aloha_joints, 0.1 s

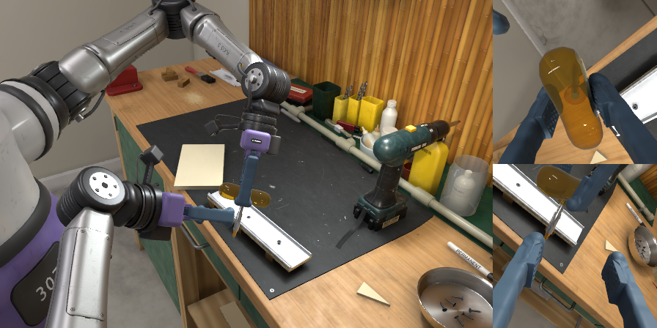R joints 74 5 -83 121 -152 75 36, 371 162 1048, 53 65 -54, 84 -36 40, 56. L joints -49 113 44 115 -49 61 -135, 401 257 1022, -6 -53 -84, -27 82 -50, 26. Torso joints 246. Camera 571 -353 1513, -22 81 -55, 97 26 0
[-0.851, 1.969, 0.764, 2.016, -0.857, 1.071, -2.360, 0.26, 1.289, 0.085, -1.451, 2.110, -2.655, 1.316, 0.621, 0.56, 0.246]

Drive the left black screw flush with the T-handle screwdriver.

[-0.897, 2.059, 0.736, 1.982, -0.677, 0.882, -2.339, 0.00, 1.406, 0.104, -1.443, 2.212, -2.590, 1.549, 0.601, 0.56, 0.245]
